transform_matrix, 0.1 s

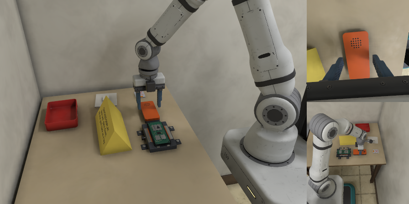R 383 -289 41, 0 0 -100, -100 1 0, 66. Base. Camera 556 569 558, -19 -85 -50, -98 22 -1
matrix: -0.006 -1.000 0.000 0.383 -1.000 0.006 0.001 -0.289 -0.001 0.000 -1.000 0.041; gripper: 0.066
base: 0.000 0.000 0.000

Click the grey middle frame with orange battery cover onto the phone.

matrix: -0.006 -1.000 0.000 0.383 -1.000 0.006 0.001 -0.289 -0.001 0.000 -1.000 0.037
